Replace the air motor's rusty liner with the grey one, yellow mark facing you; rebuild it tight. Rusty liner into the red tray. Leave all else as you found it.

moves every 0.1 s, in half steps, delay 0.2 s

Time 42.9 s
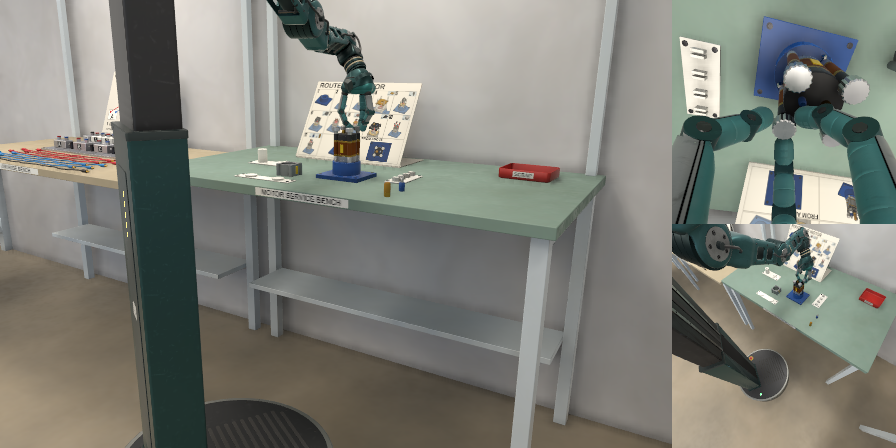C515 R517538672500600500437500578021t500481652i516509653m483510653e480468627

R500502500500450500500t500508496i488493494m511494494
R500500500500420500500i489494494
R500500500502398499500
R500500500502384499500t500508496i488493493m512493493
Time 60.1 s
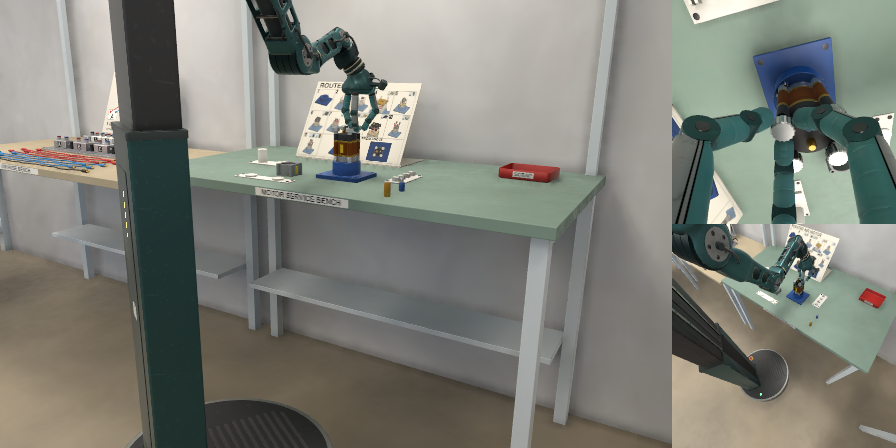C515 R517538672499600500401499486021t500481652i516509652m483510652e473489609

R500500500498598501500
R500500500500586500500t500500501i499500501m500500501
R500500500500554500500t500503501i497499501m502499501
R500500500m503498501
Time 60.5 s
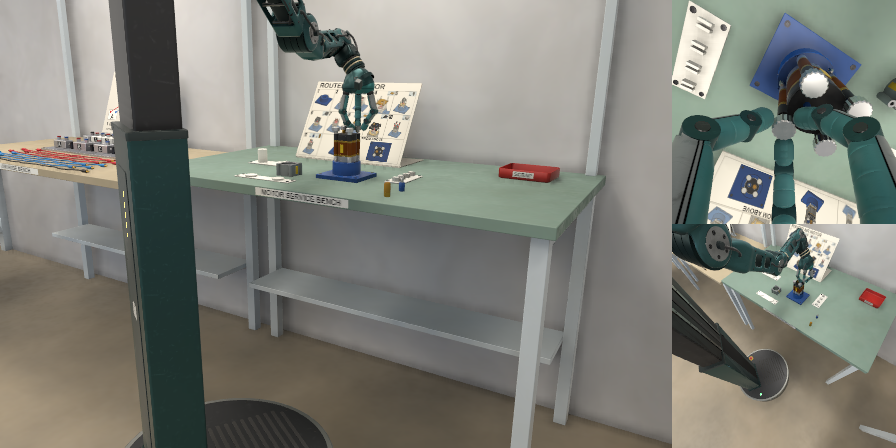C515 R517538672500600500421500561021t500481651i516509652m483510652e477475622

R499502498500498500500t500502499i496497498m504498498
R500502500500488500500t500505497i491495495m508496496
R500502500500460500500t500507496i490494493m509495494
R500502500500426500500i490494494m510494494
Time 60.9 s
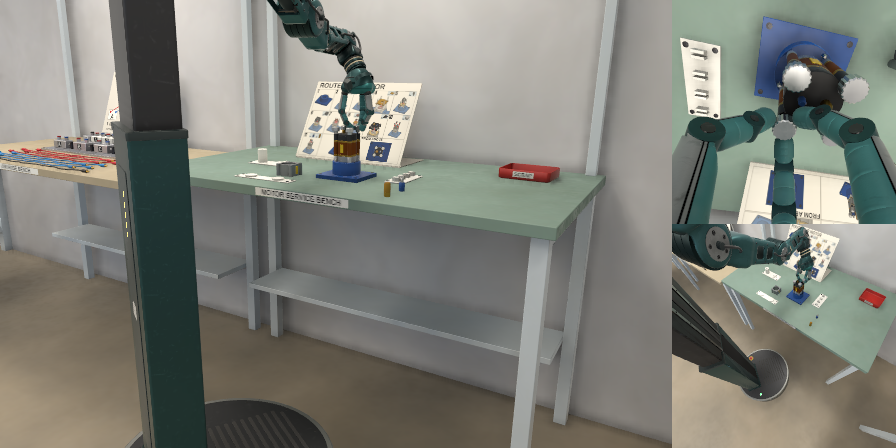C515 R517538672500600500437500578019t500482653i516509653m484509653e480468626

R500500500500402500500t500507497i489494494
R500500500500388500500t500508496i488493493m511494494
R499500498500382500500t500510495i486492492m513493493
R499500498502378499500
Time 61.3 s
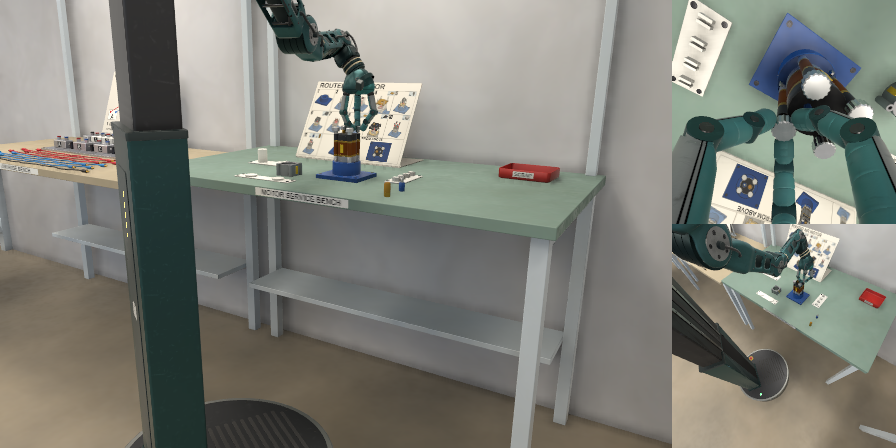C515 R517539672500600500414500551016t500483651i514508652m486508651e475480619

R499500498500378500500
R499500498500376500500
R500500500502398499500
R502498499502444499500
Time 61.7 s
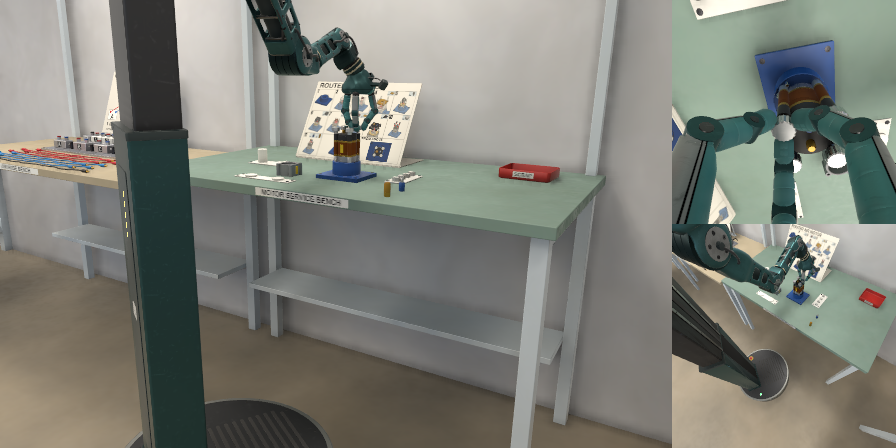C515 R517539672500600500408500461016t500484651i514508651m486508651e473492606

hold
Rt500508496i489493494m511494494
Rt500506497i491494495m508495495
R499498498501504502500t500503499i495497498m505497498
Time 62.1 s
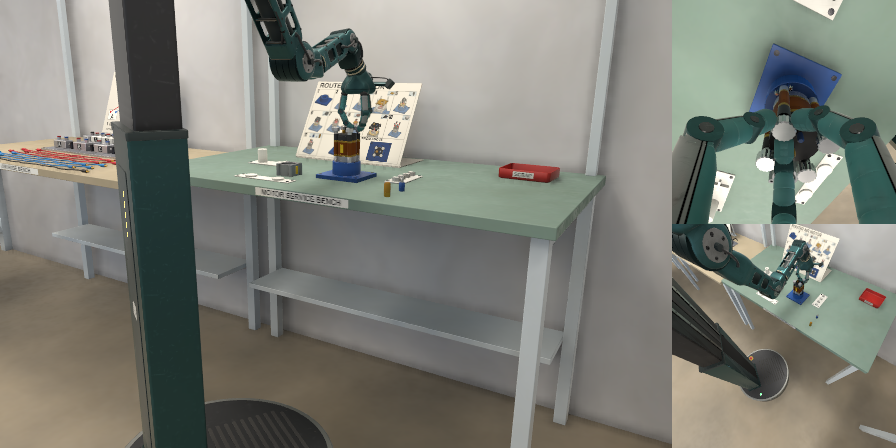C515 R517539672501600500436500423016t500484651i514508651m486508651e474494602

R499500498501508502500t500501500i499500500m501500500
R499500498500532500500t500499500i501500500m499500500
R499500498498572501500i501501499
R498500501498606501500t500499499i501501499m499500499
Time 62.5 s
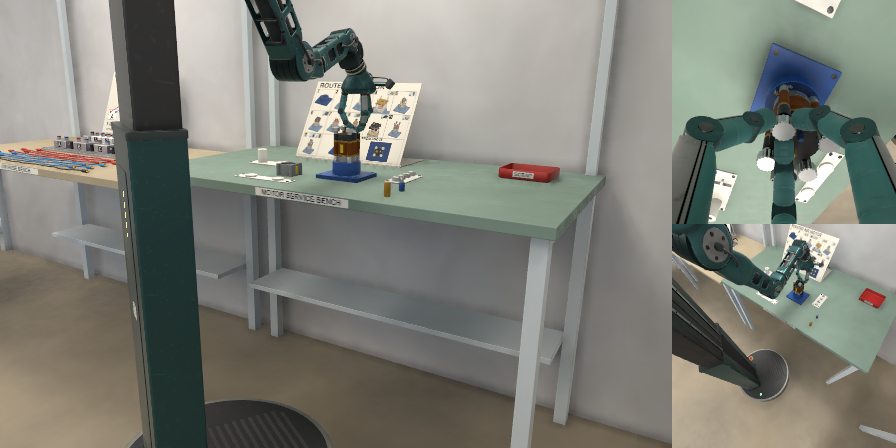C515 R517539672500600500434500425017t500483652i514508652m485509652e474494602

R501496502500620500500
R501496502499624498500
R501498502499624498500
R501498502499616498500
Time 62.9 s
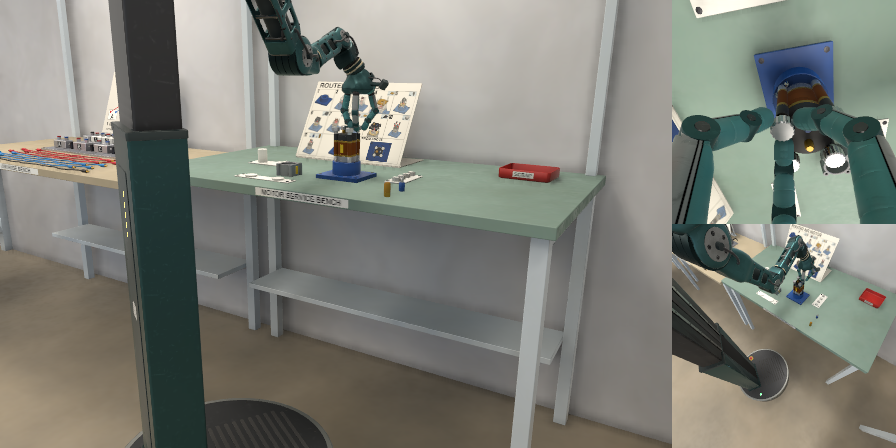C515 R517538672499600500402499480021t500481651i516509651m483510651e473490609

R500498500500602500500
R500500500500592500500t500497501i502501501m498501501
R500502500498566501500t500502501i498499501m502499501
R500502500498528501500t500502501m502499501
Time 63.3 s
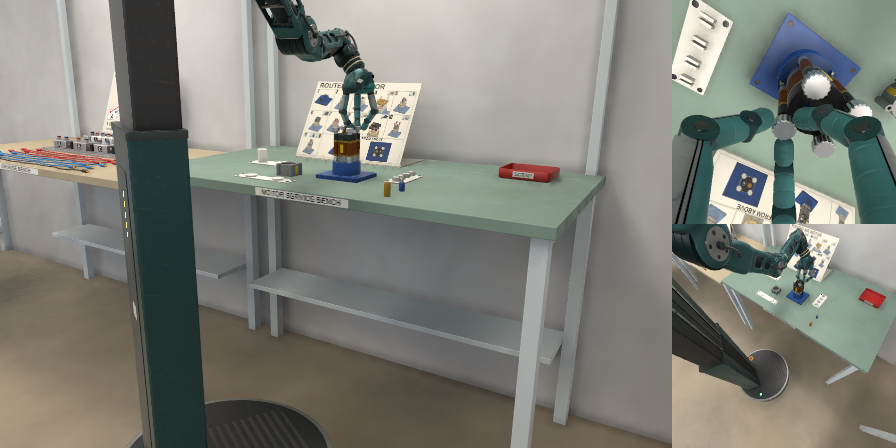C515 R517538672500600501418500557021t500481651i516509651m483510651e477477621

R500502500500502500500t500503501m503498501
R500500500500492500500t500501500i497499499m502499499
R500500500500470500500t500504497i493496496m506496496
R500502500500434500500t500507496i489494494m510494494
